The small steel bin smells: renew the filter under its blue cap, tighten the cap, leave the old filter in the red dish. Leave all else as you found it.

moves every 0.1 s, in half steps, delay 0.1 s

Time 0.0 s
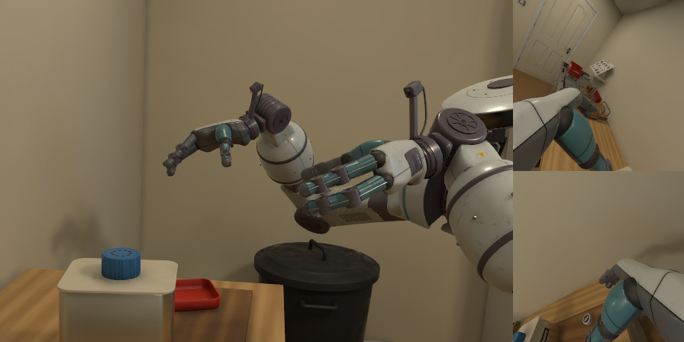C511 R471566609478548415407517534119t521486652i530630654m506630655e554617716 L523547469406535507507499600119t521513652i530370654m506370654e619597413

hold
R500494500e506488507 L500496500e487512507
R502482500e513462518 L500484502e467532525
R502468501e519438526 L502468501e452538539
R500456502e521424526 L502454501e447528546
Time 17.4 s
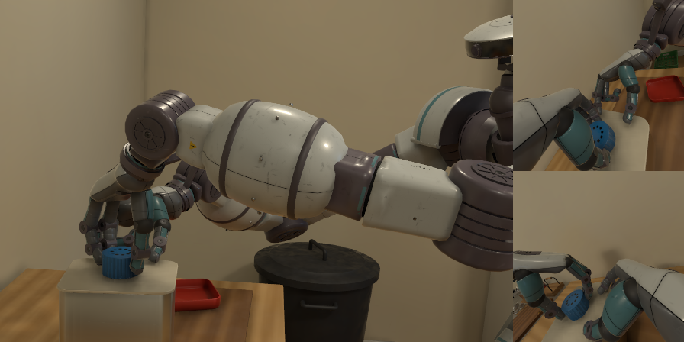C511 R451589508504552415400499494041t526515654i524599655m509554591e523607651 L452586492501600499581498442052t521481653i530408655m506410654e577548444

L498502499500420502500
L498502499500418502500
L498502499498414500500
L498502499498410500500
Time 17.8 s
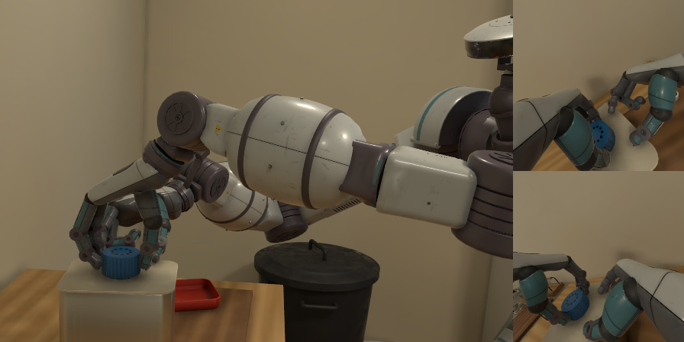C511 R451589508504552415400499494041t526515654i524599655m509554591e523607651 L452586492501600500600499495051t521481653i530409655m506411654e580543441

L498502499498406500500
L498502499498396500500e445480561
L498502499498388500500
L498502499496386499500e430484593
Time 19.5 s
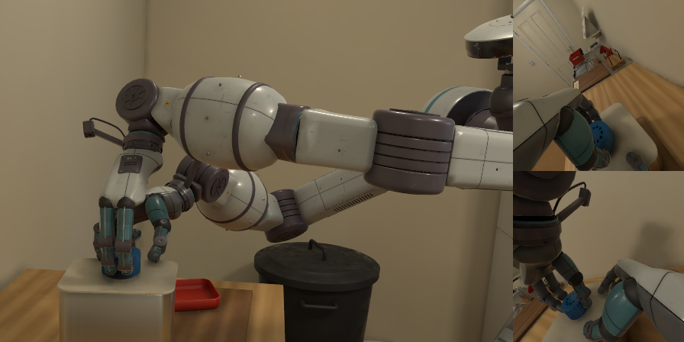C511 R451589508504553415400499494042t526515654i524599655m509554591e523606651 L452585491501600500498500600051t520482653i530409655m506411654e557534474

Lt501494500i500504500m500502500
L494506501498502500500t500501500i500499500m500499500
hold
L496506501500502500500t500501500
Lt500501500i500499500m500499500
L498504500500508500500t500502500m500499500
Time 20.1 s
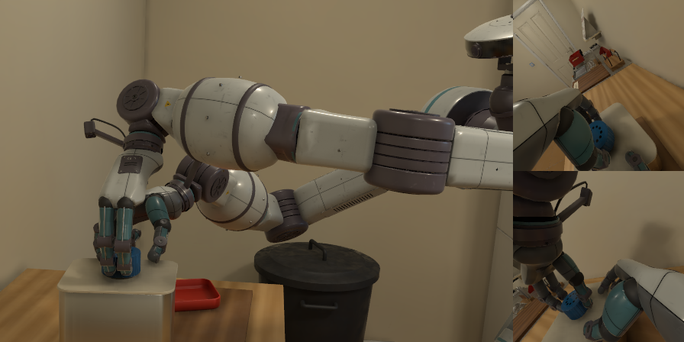C511 R451589508504552415400499494042t526515654i524599655m509554591e523606651 L452585491501600499499501600055t520483653i530407655m505409654e557534474

L496504501500540500500t500505500i500494500m500494500e524488457
L496502501500576500500t501503500i500493500m501491500
L497502497502600500500t501500500m501491500
L500504498502610500500t501498500i500498500m500497500e571502396
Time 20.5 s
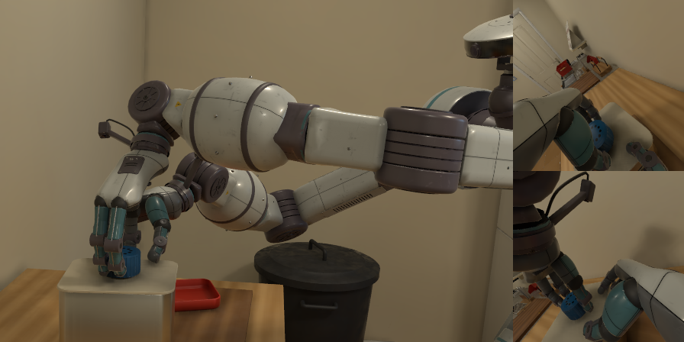C511 R451589508504552415400499494042t526514654i524599655m509554591e523607651 L451585491501600498525501597064t520487653i530401655m506403655e561532466

L500502498502614500500t501497500i500501500
L498502500502614500500t501498500m500502500e570516415
L496502499504604499500e557508437
L498502499504592499500
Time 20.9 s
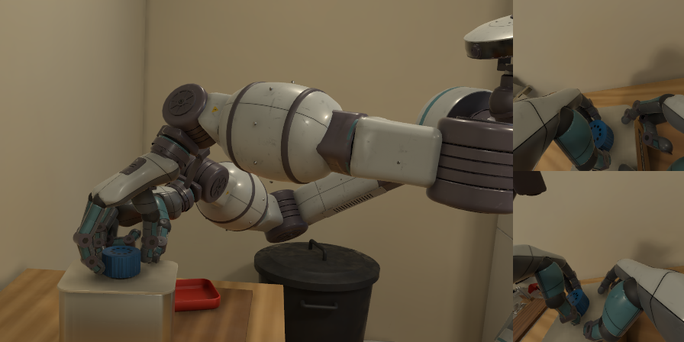C511 R451589508504552415400499494042t526514654i524599655m509554591e523607651 L452586492502600498587500550064t521484653i530400655m506399655e575534448

L496500499504584501500e529520468
L497506497504580501500
L495502495504578501500
L495502495504578499500
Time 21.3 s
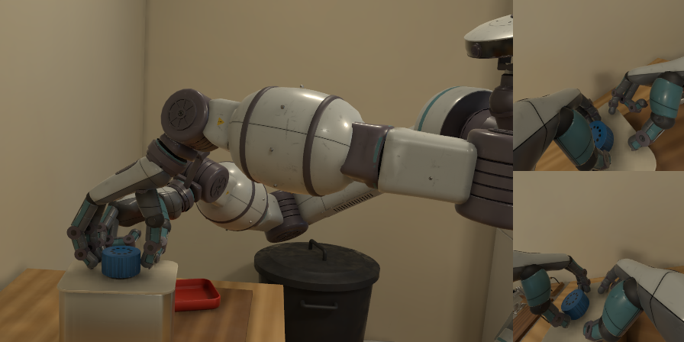C511 R451589508504552415400499494042t526514654i524600655m509554591e523607651 L452586492501600498599499489063t521484653i530400655m506400655e581537441

L493504498502576500500
L494504499502576500500
L496504499501578498500
L496504499501582498500
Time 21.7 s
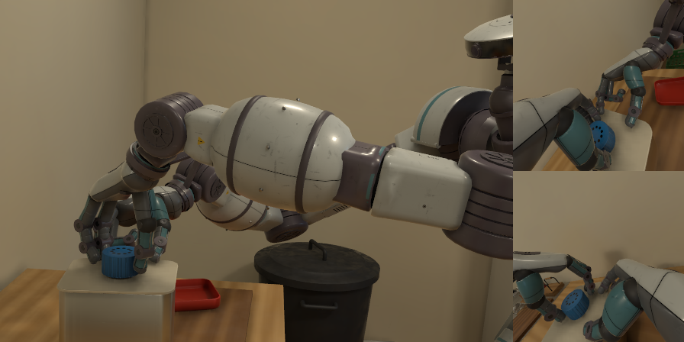C511 R451589508504553415400499494042t526514654i524600655m509554591e523606651 L452586492500600498579499439064t522485653i530400655m506400655e577545444

L496506501501572498500
L496504501501542498500
hold
hold
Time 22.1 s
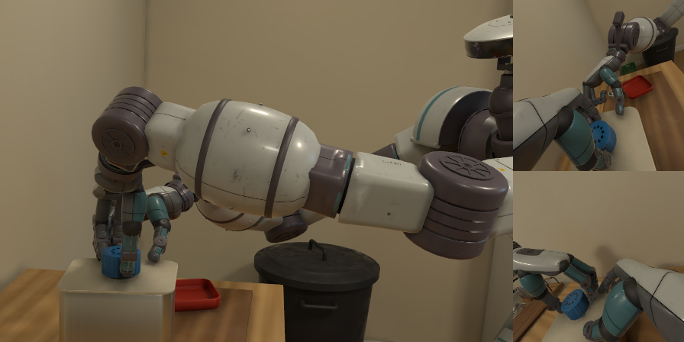C511 R451589508504552415400499494042t526514654i524600655m509554591e523606651 L451586492500600500543500410064t522485653i530400655m506400655e568548455

R497518497 Lt499498500
hold
Lt499500500i500503500m500503500
Li500505500m500505500
L496502499500498500500t500500499i500505500m500505500
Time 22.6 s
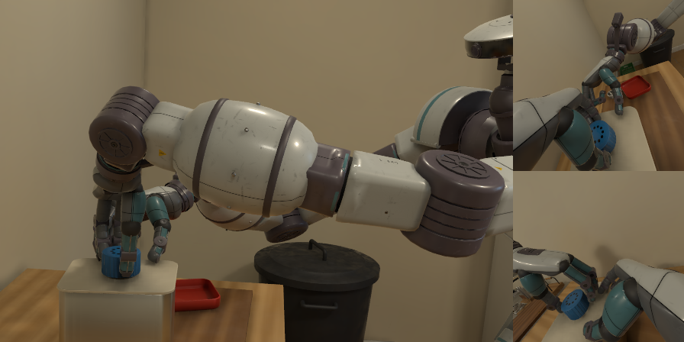C511 R451589508504552415400499494042t526514654i524600655m509554591e523606651 L452586492501600499543499410063t521485653i530401655m506401655e568548456

Lt501500500i500505500m500505500
L498504499500498500500t500499500i500501500m500501500
L498504499t500495500i500502499
L498504499500498500500t500490499i500504499m500501499
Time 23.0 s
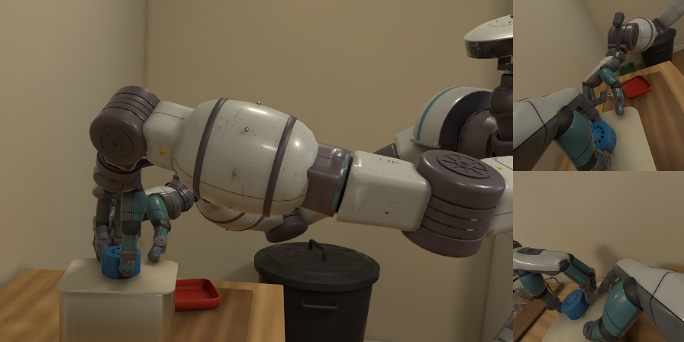C511 R451589508504552415400499494042t526514654i524600655m509554591e523606651 L451585492500600499544499410058t521485653i530407655m506407655e568548455

Lt501487499i500506499m500503499
L496502499500486500500
L496502501500454500500t501488499i500508499m500504500
L496500501500428500500t501487499e553488438
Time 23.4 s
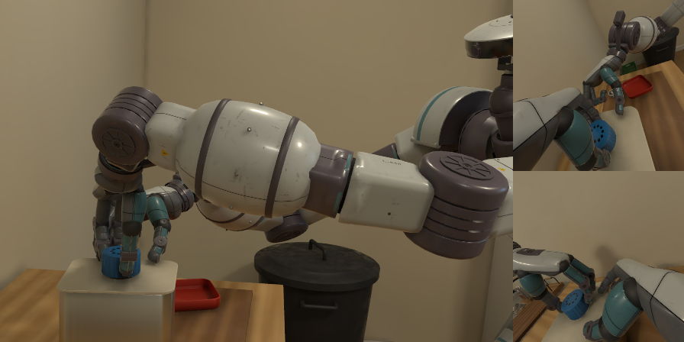C511 R451589508504552415400499494042t526514654i524600655m509554591e523606651 L451586492500600499548499412053t521482653i530408654m506408654e569548454

L498500500500420500500
L496500501500422502500
L496502501500422502500i500508499
L496502501500422502500t503487499
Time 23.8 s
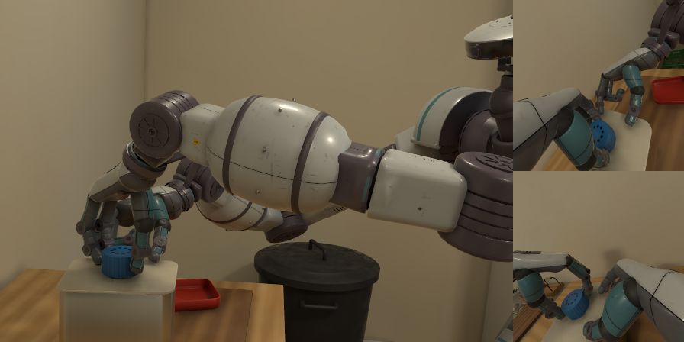C511 R451589508504552415400499494042t526514653i524600655m509554591e523607651 L451585492501600499585498448052t520482653i530409654m506410654e578544443

L496502501500424502500
L497500503500422502500
L497502503500418500500
L497502503498412500500
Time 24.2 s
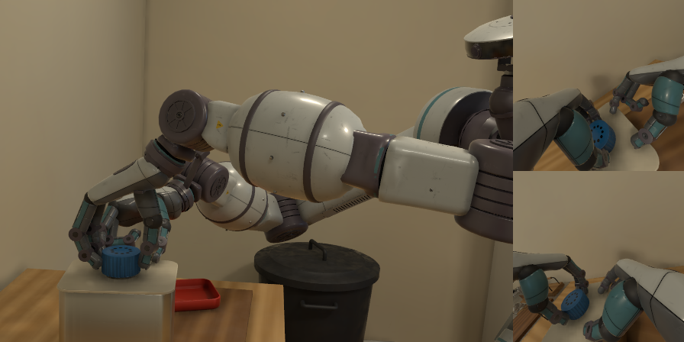C511 R451589508504553415400499494042t526514653i524600655m509554591e523607651 L452585491501600500600499501052t520481653i530409655m506410654e580539441

L496502501498402500500e458474547
L496502501498392500500
L496502501498386499500t505488499e433476587
L496502501498386499500
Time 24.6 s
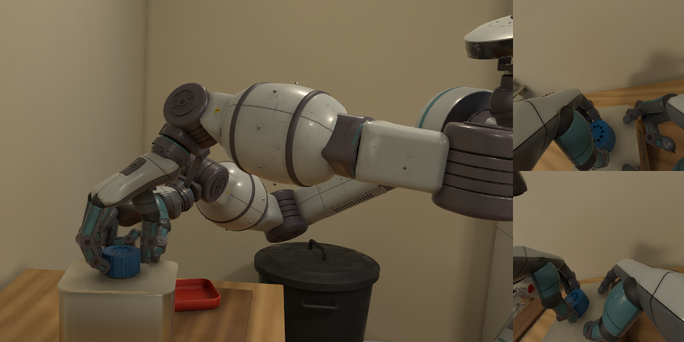C511 R451589508504553415400499494042t526514653i524600655m509554591e523607651 L452585491500600501577499564052t519481653i530408655m506410654e573534449

L496500501496392499500
L496502501495402497500e436502606
L496502499497432497500e454490581
L496502499498468499500
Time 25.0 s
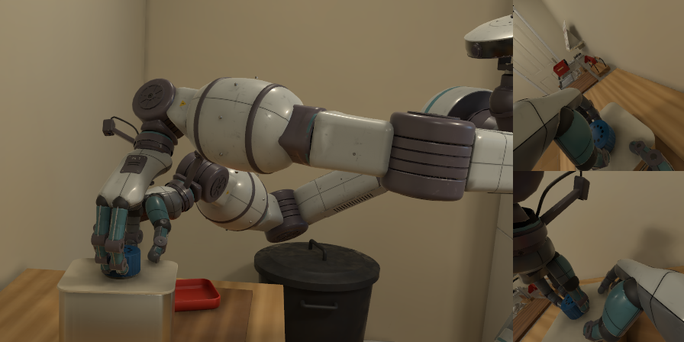C511 R451589508504553415400499494042t526514653i524600655m509554591e523607651 L452585491500600500512500599052t520481653i530408655m506410654e560534469

L496502499
hold
L496504499500500500500
hold
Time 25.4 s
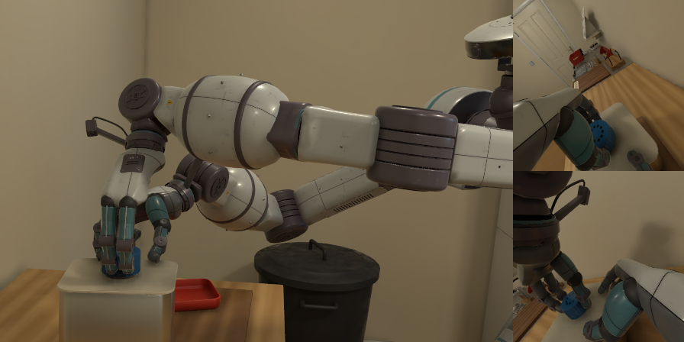C511 R451589508504553415400499494042t526514653i524600655m509554591e523607651 L452585491500600500498500600052t520481653i530408655m506409654e557533473

hold
hold
hold
L494502499500500498500t503493499i499505499
Lt500499500i500501500m500501500
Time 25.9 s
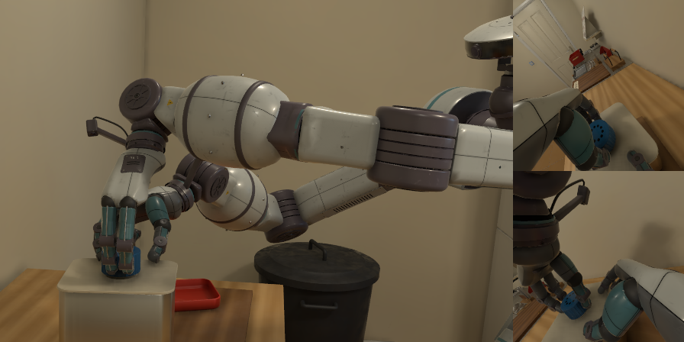C511 R451589508504552415400499494042t526514653i524600655m509554591e523607651 L453585491500600500498500600052t521481653i530408655m506409654e557533473

L494502499500502498500t500501500i500499500m500499500
hold
Lt501501500i500499500m500498500
L498502499500508500500i500499500
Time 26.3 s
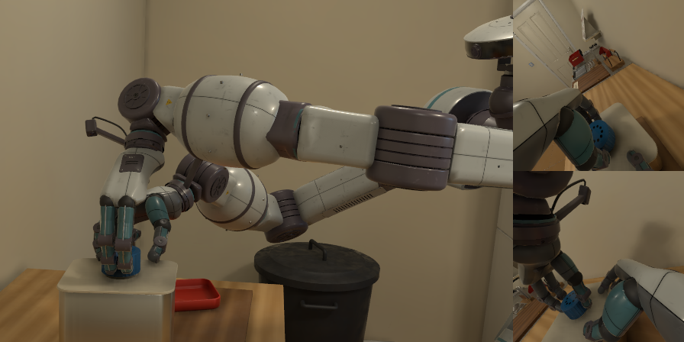C511 R451589508504552415400499494042t526514653i524600655m509554591e523607651 L452585491501600499499501600055t520483653i530406655m506408654e557532473

L498504499500540500500t501505500i500496500m500495500
L498504499500576498500t500504500i500493500m500493500e545492423
L498502499501600498500t500501500
L498500499502610500500t501498500i500498500e572496398
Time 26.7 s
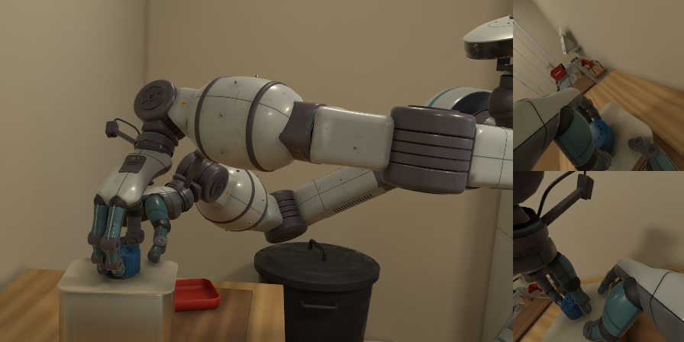C511 R451589508504552415400499494042t526514654i524600655m509554591e523607651 L452585491501600498534501594065t521486653i530400655m506402655e562532466

L498502499502614500500
L498502500504614499500i500501500e572514414
L498504500504604501500t500499500e556512435
L496502499504592501500
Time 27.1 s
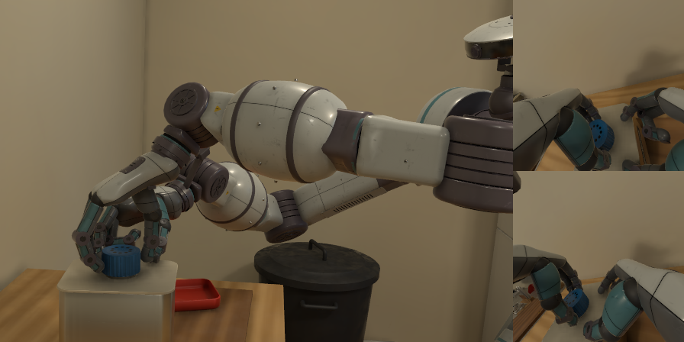C511 R451589508504552415400499494042t526514654i524600655m509554591e523607651 L452585492502600498591499541064t521484653i530400655m506400655e575533448

L496504499504586501500e527524469
L495502497504582499500
L495502495504578499500
L495504497504576499500
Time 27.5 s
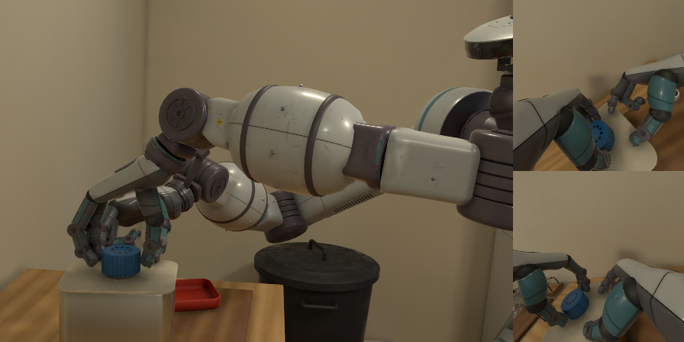C511 R451589508504552415400499494043t526514654i524600655m509554591e523607651 L452585492501600498598498482063t521484653i530400655m506400655e581536441

L496506499502576500500
L494504499502576500500
L494504499502578500500
L494504499501582498500
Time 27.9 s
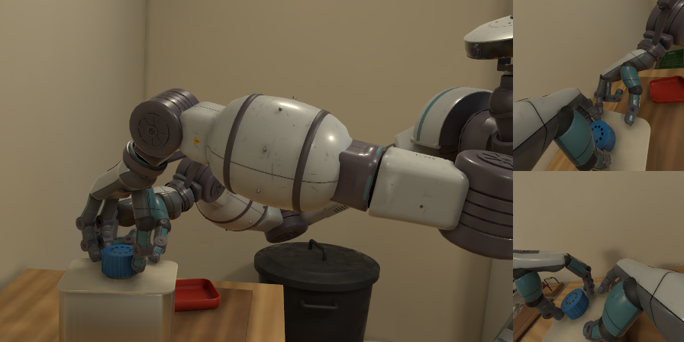C511 R451589508504553415400499494043t526514654i524600655m509554591e523607651 L452585492500600499575499434063t521484653i530400655m506400655e577544444

L496504501501572498500
L496504501501542498500
hold
hold
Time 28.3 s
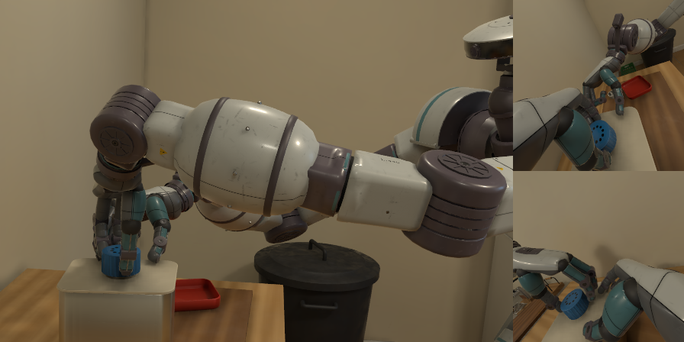C511 R451589508504552415400499494043t526514654i524600655m509554591e523607651 L451585492500600500543500410064t521484653i530400655m506400655e568547455

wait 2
Lt500499500i500501500m500501500
Lt500495500i500505500m500505500
hold
L498502500502498501500t500501500i500505500m500505500
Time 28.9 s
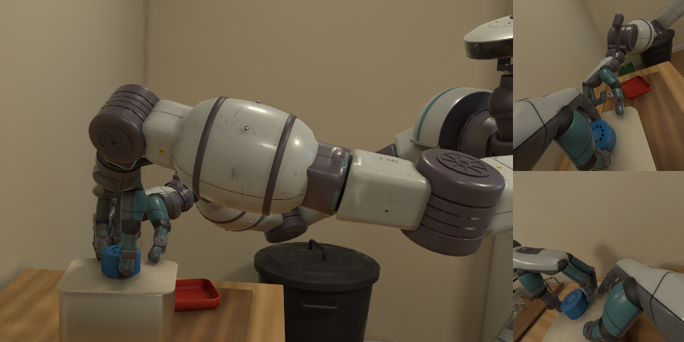C511 R451589508504552415400499494043t526514654i524600655m509554591e523607651 L451585492501600499543499410061t521483653i530402655m506402655e568547455

Lt500501500i500506500m500505500
L496504501500498500500t500497500i500502500m500500499
Lt501491499i500503499m500500499
L496504499500492500500t501487499i500505499m500501500
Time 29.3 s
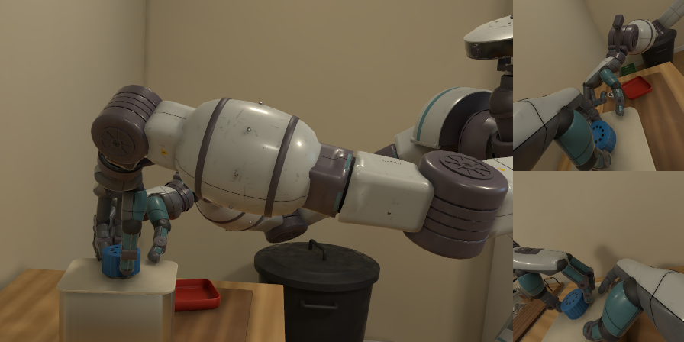C511 R451589508504552415400499494043t526514654i524600655m509554591e523607651 L452585492500600500544500410056t521484653i530408655m506408654e568548455

L498502499500464500500t501487499m500502500
L498502499500434500500t501486499i500506499m500503500e549492441
L498502500502420500500i500507499m500503500
L496502501502420501500
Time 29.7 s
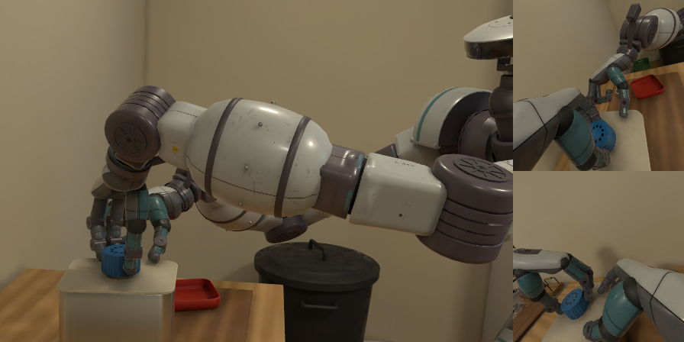C511 R451589508504552415400499494043t526514654i524600655m509554591e523607651 L452585492501600499564499423052t521481653i530408654m506409654e573547448

L497502503500422502500e538466462
L497502503500424502500
L496502501500424502500t503487498i499507499e514476488
L496502501500424500500
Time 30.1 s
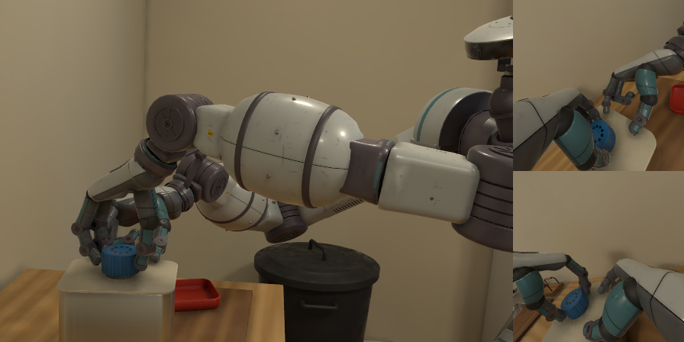C511 R451589508504552415400499494043t526514654i524600655m509554591e523607651 L452585491501600500595499470052t519481653i530408654m506409654e581541440

L496502501500420500500
L497502503500416500500e474472527
L497502503498410500500
L496502501498400499500e447472560
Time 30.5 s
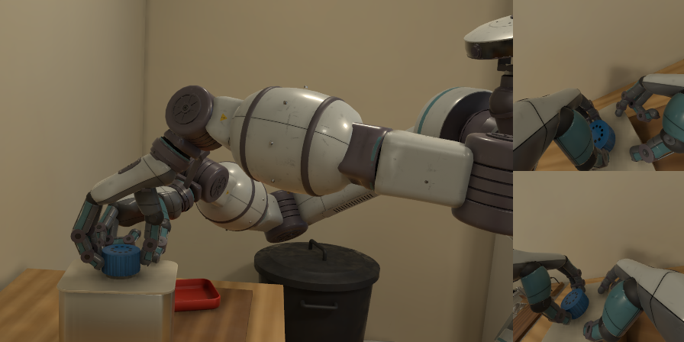C511 R451589508504553415400499494043t526514653i524600655m509554591e523607651 L452585491500600501597499526052t519480653i529408655m506409654e579537442

L496502501500390498500
L496502499498384499500t504488499i500508499m500502499e427480596
L498502499498388499500
L498502499497398497500
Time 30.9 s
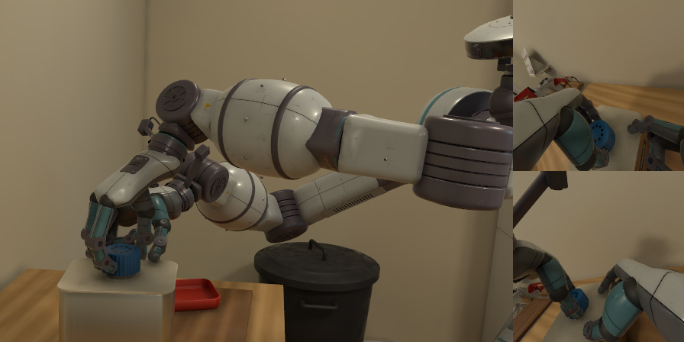C511 R451589508504553415400499494043t526514653i524600655m509554591e523607651 L452585491499600502553499585052t520481653i529408655m506409654e568533456

L498502499499418496500
L498502499497452497500e469502557
hold
hold
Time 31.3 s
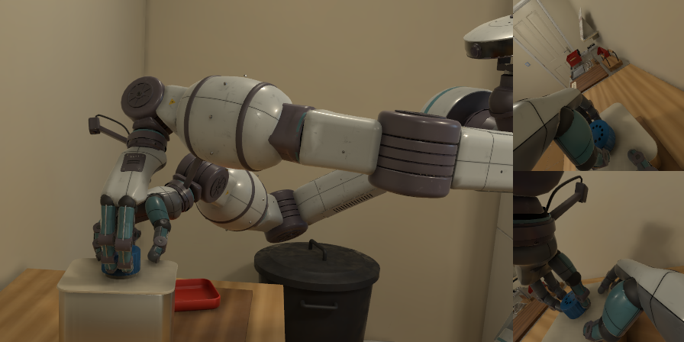C511 R451589508504552415400499494043t526514654i524600655m509554591e523607651 L452584491499600500499500600052t520481653i529408655m505409654e558534472

hold
Lt502492499i500505499
Lt500498500i500501500m500501500
L496504499501502498500t500501500i500499500m500499500
hold
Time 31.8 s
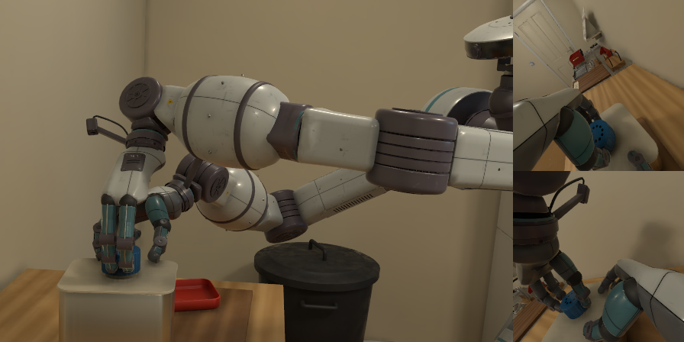C511 R451589508504552415400499494043t526514654i524600655m509554591e523607651 L452584491500600499498501600053t521482653i530407655m505409654e557533473

L498504499500502500500t500501500i500499500m500498500
L498504499500508500500i500499500
L496504499500540500500t500504500i500496500m500496500
L496502499500576500500i500494500m500494500e547486423
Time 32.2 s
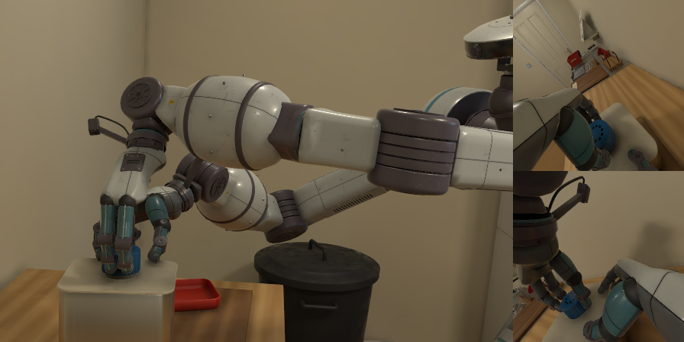C511 R451589508504552415400499494043t526514654i524600655m509554591e523607651 L452584491500600500504500600056t520483653i530405655m505407654e558533472

L498502499500600500500t501502500m500494500
L500502498502610500500t501499500i500498500
L498502500502614500500e570514407
L496502499502612500500e570516417
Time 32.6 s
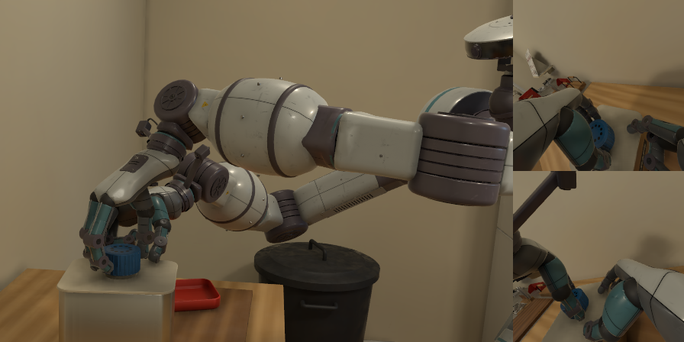C511 R451589508504552415400499494043t526514654i524600655m509554591e523607651 L452585491501600499568500573064t521485653i530400655m505400654e568533455

L496502501502602501500t500499500e557510437
L496504499504592501500e542512455
L496500499504586501500
L496504499504580501500
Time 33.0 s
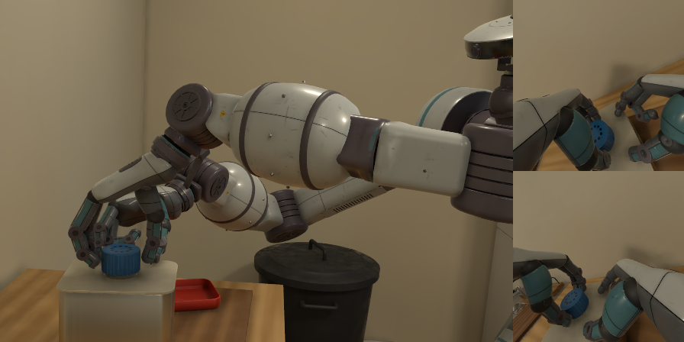C511 R451589508504552415400499494043t526514654i524600655m509554591e523607651 L452584492501600499599499512063t521484653i530400655m505400654e579534442

L496506499502578501500
L494504499502576500500e493534506
L494502499502576500500
L494502499502578500500
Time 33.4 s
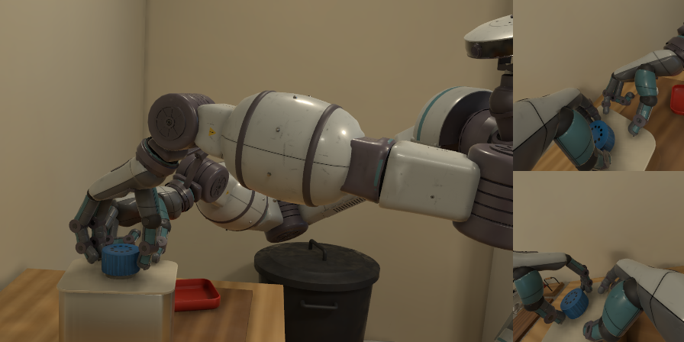C511 R451589508504552415400499494043t526514654i524600655m509554591e523607651 L452584492500600499591499458063t521484653i530400655m505400654e580541441

L496504499502578500500
L494504499501582498500
L494506501500574498500
L495504503500546500500
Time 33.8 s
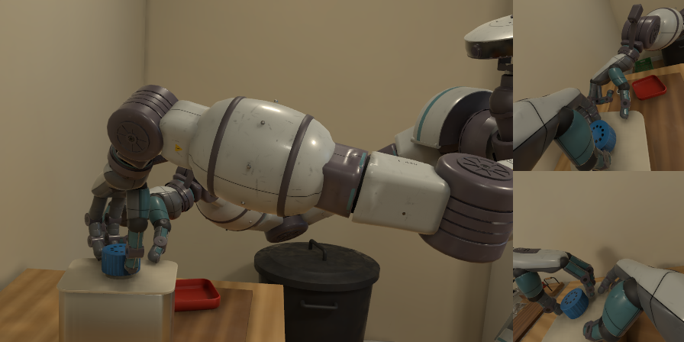C511 R451589508504553415400499494043t526514654i524600655m509554591e523607651 L451584492500600500554500416064t521484653i530400655m505400654e572547449

hold
hold
Lt500498500
L498504499500500498500t500499500i500503500m500502500
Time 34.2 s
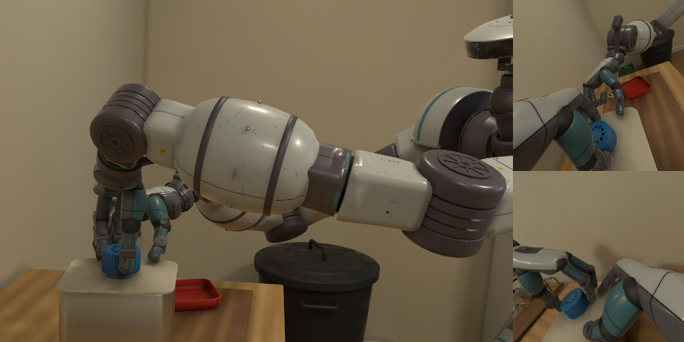C511 R451589508504553415400499494043t526514653i524600655m509554591e523607651 L451584492499600500543500410064t521485653i530400655m505400654e568548455

Lt501500500i500505500m500505500
L496502499501498496500t500501500i500505500
Lt500501500i500505500m500504500
L496504501500498498500t500499500i500505500m500504500
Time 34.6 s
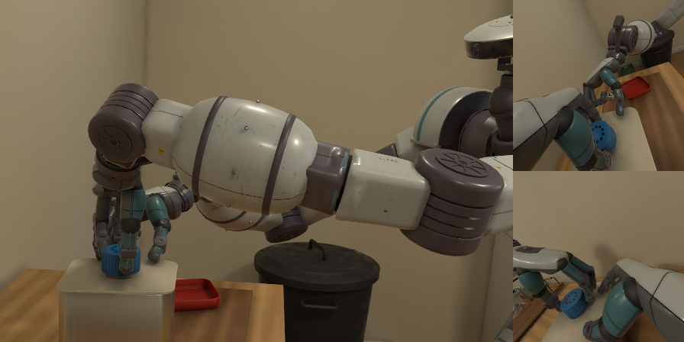C511 R451589508504552415400499494043t526514653i524600655m509554591e523607651 L451584492501600500543500410060t521485653i530405655m505405654e567547456

L498504500500498500500i500501500m500499500
L500504498500498500500t500494500i500502500m501500500
L498502499500498500500t501490499i500504499m500501500
L498502500500488500500t501487499i500506499m500503500
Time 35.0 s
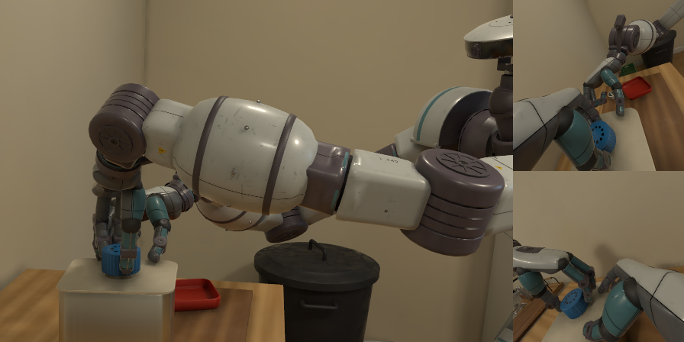C511 R451589508504552415400499494043t526514653i524600655m509554591e523607651 L452585492501600500544499410056t521484653i530408655m506406654e567547456

L496502501500458500500i500506499
L498502499500430500500t501486499i500508499m500504500e554492435
L498502500500418502500t502486499
L498502500500418502500t502487499
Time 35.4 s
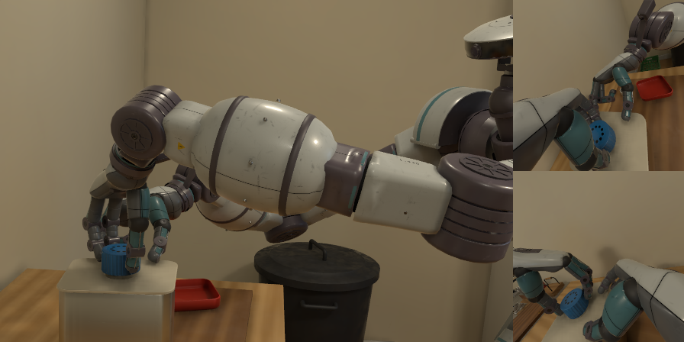C511 R451589508504552415400499494043t526514653i524600655m509554591e523607651 L452585492502600499572498430052t520482653i530409655m506410654e573547448

L497502503500420502500m500502499
L499502502500422500500
L499502502500422500500
L498502500498420500500
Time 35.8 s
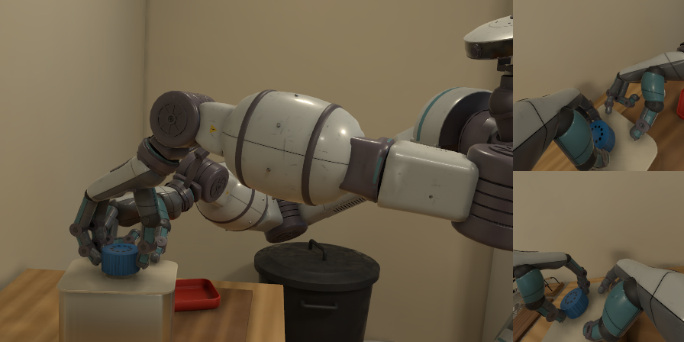C511 R451589508504552415400499494043t526514653i524600655m509554591e523607651 L452584492502600500598498480052t519481653i530408655m505409654e580541441

L499502502498414500500t505488499
L499502502498410500500
L498502500498402500500
L498502500498392499500e439476571
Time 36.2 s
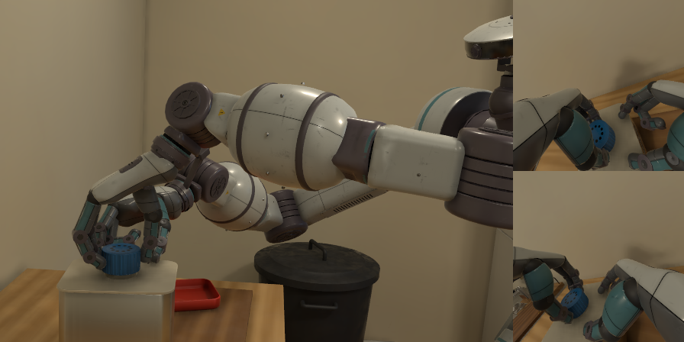C511 R451589508504553415400499494043t526514653i524600655m509554591e523607651 L452584491501600501591499540052t520481653i530408655m505409654e578536444

L498502500498386499500
L498502500496386499500e426486601
L498502500495392497500
L500502500497404497500e438492602
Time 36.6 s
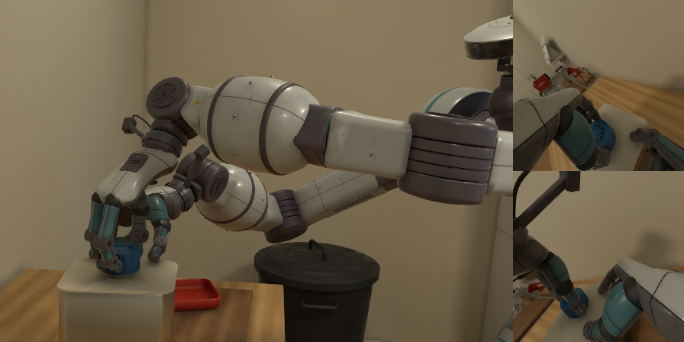C511 R451589508504553415400499494043t526514654i524600655m509554591e523607651 L452584491500600501535499594052t522481653i530408655m505410654e566533459

L500502500497436497500
L498492499498470499500
L498494499t500489498i500510498
hold
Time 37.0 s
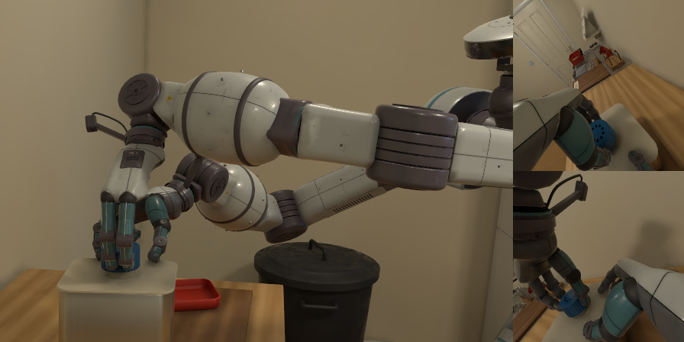C511 R451589508504552415400499494043t526514654i524600655m509554591e523607651 L452583491500600501497499600052t522481653i530408655m506410654e557532473

hold
hold
L498478499e501460506
Rt495496500i497506500 L497452497e502442510
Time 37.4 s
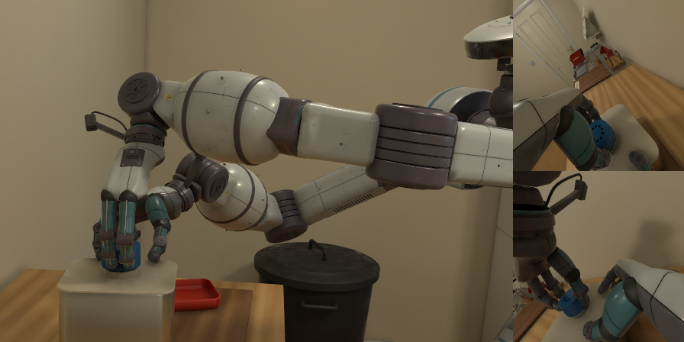C511 R451589508504552415400499494043t526514654i524600655m509554591e523607651 L453583491501600500498500600052t521481653i530408655m506410654e557532473

Rt495495500i497508500m500500501 L501430494498502500500e507444504
Rt495494500m500500502 L503438489498508500500
Rt495494500i497509500 L508448473497518505500
R497514497t494494499i497509499 L514468464494530508500
